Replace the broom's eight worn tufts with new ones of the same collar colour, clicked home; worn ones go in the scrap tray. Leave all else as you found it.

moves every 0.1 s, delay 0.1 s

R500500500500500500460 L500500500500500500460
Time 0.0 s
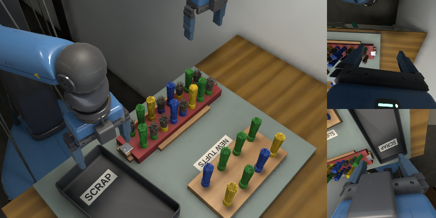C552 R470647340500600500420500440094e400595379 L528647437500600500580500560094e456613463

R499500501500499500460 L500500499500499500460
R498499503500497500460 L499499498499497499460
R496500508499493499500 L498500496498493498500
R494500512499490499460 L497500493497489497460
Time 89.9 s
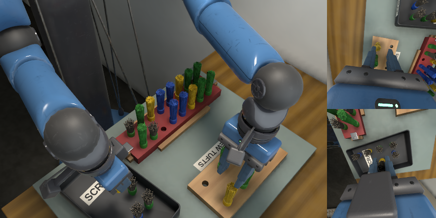C552 R478655326517597517570500429022e425612381 L534654325483597484430499571033e517593410

R500500501 L501505495
hold
hold
hold
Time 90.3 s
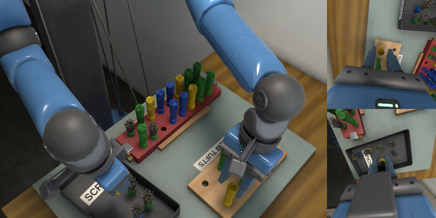C552 R478654326517597517570500429022e425612381 L535655324483597483430500571033e517591409

L500501500
hold
hold
hold
R500504501 L500503500
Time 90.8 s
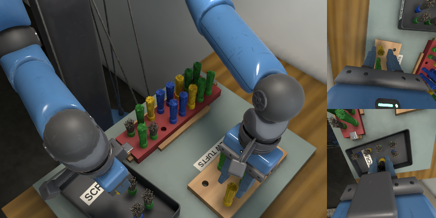C552 R478655326517597517570500429022e425612381 L535655324483597483430500571033e517592409

R500511501 L499509500
R500521500 L499518500
R500528499 L500525500
R500531499 L500527500
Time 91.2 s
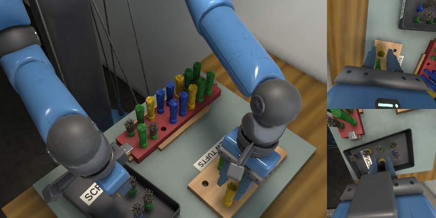C552 R478661326517597517571500429022e424613382 L534661324483597483430500571033e518590408

R500528500 L500526500
R500520500 L500520500
R500512500500500499511 L500512500500500500467
R499505500 L500505501
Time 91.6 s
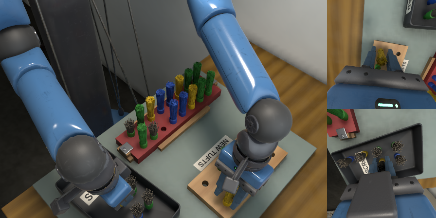C552 R478672326517597517571500429022e424613382 L534671324483597483430500571033e519587404

R499501501 L500502501
R500500501
hold
hold
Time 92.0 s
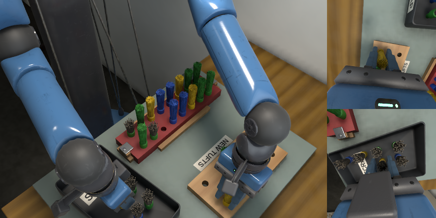C552 R478673326518597517570500429033e424613383 L534672324483597483430500571024e519587404

R500499500 L500499500
R500498500 L500495500
R500497500 L500489500
R500494500 L500481500
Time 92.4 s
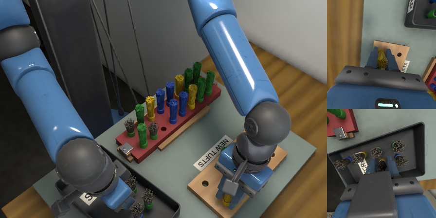C552 R478673326518597517571500429033e424613382 L535671324483597483430500571023e519588405

R500491500 L500473501
R500488500 L500462500
R500485501 L499455501
R500482501 L494457507
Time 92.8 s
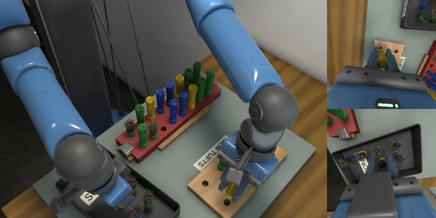C552 R478668326518597517570500429033e424613383 L535657324483597483429500571023e517592409

R500480501 L488465515
R500478502 L480479525
R501477505 L473491535
R503479509 L470497541
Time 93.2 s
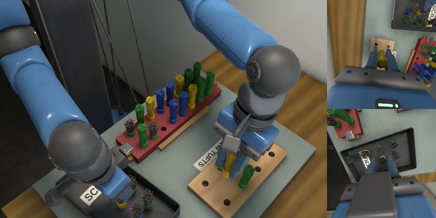C552 R478659326518597517570500429033e424613383 L528644332483597483430500571023e512600420

R504483512 L469499542
R505488515 L468501542
R507492517 L468502542
R507496518 L468501542
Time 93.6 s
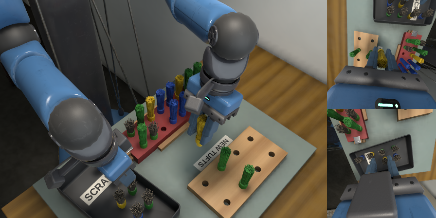C552 R480653332518597517570500429033e423613385 L515644351483597483430500571023e504609438

R507499518 L469501541
R506500517 L473501537
R505500515 L477501531
R505499512 L483500522
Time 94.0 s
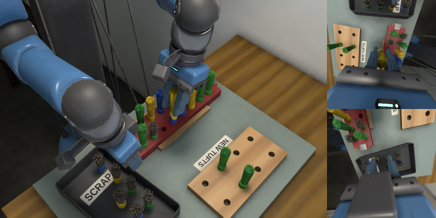C552 R483652340518597517570500429033e421613388 L503644368483597483430500571023e499613454

R504500509 L490500513
R502500505 L496501505
R501500503 L499501501
hold
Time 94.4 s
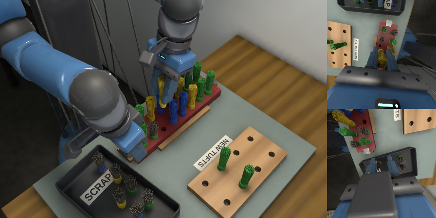C552 R485652343518597517570500429033e420613389 L499644373483597483430500571023e498613457

hold
hold
hold
hold
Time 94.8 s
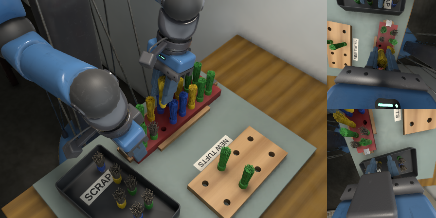C552 R485652343518597517571500429033e420613389 L499644373483597483430500571023e498613457

L500505500
L500512500
L501523500
L501532500499500500500
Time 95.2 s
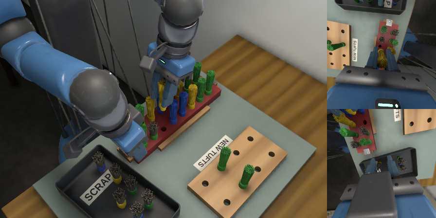C552 R485652343518597517571500429033e420613389 L499652373483597484430500571023e498613459

L500537500
L500536501
L500528501
L500518500
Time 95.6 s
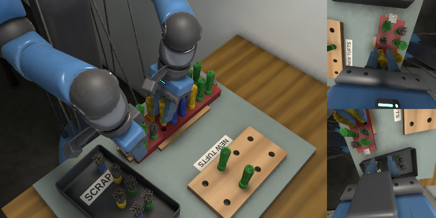C552 R485652343518597517571500429033e420613389 L499665373483597483430500571023e498613462

L500511500
L500508500
L500504500
hold
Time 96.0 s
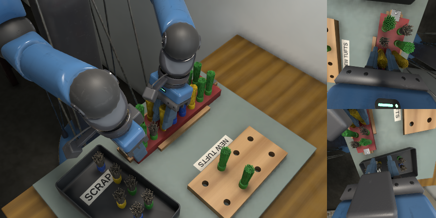C552 R485652343518597517571500429033e420613389 L499669373483597483430500571023e498613462

hold
L500503500
L499506500
L499507499
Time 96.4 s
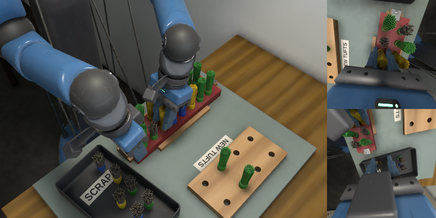C552 R485652343518597517571500429033e420613389 L499671373483597483430500571023e498613462

L499507499
L500509500
L500512500
R501501499
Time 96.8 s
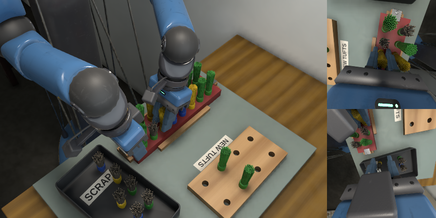C552 R485652344518597517571499429033e420613389 L499671373483597482430501571023e498613462

hold
hold
hold
L500514501
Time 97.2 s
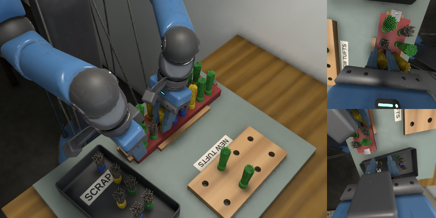C552 R485652344518597517571500429033e420613389 L499671372482597482430500571023e498613462

L500515501
hold
hold
L502517503
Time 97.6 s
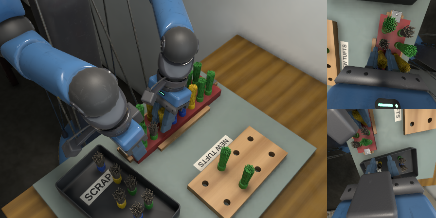C552 R485652344518597517570499429033e420613389 L498671372483597482430501571023e498613461

L502518503
L502518502
L501518502
hold
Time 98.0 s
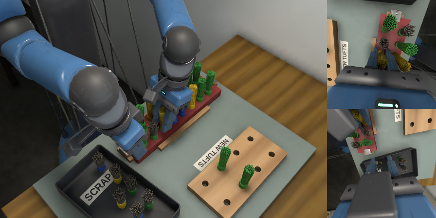C552 R485652344518597517571499429033e420613389 L499671372482596481430501571023e498613462

hold
L501513502
L500508501
L500503501
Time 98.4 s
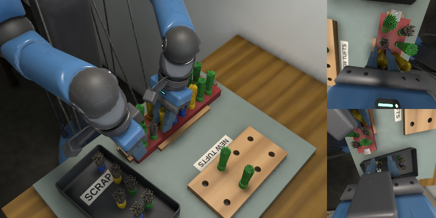C552 R485652344518597517570500429033e420613389 L499671372482597481430501571023e498613462

L501499502
L501498501
L500497501
hold
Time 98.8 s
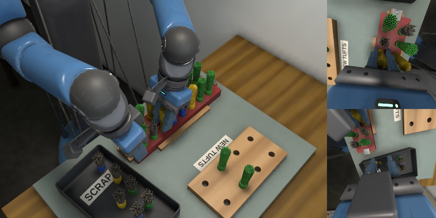C552 R485652343518597517570500429033e420613389 L499671373483597482430501571023e497613462

hold
L500500501500500500500
hold
hold
hold
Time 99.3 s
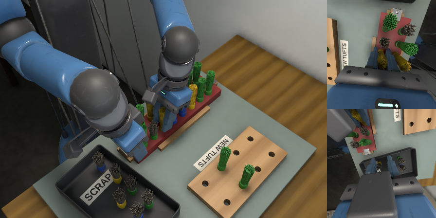C552 R485652343518597517571500429033e420613389 L499671373483597482430501571023e498613462

L500500500
hold
hold
hold
L500500500500500500510
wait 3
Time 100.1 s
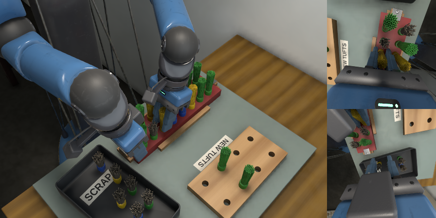C552 R485652343518597517571500429033e420613389 L499671373483597482430501571033e498613462

hold
hold
L500498500
L500493501
L500486501501500500500
